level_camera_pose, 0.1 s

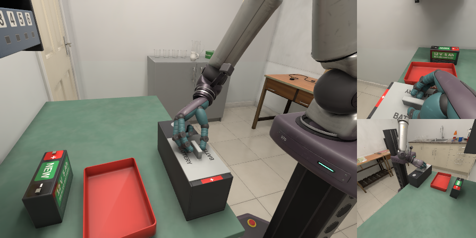R 61 273 382, 22 74 -64, -94 -1 -33, 22, tips 15 28 124, 24 65 125, 7 65 125, -10 40 66, -22 39 60. Base. Camera 410, 3 46 89, 100 -6 0
R515568346522574436406499467022t500500500i500500500m500500500r500500500l500500500 B500500500

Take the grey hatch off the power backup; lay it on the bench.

R515569346522574437406500467021t500502500i500498500m499498500r500499500l500500499
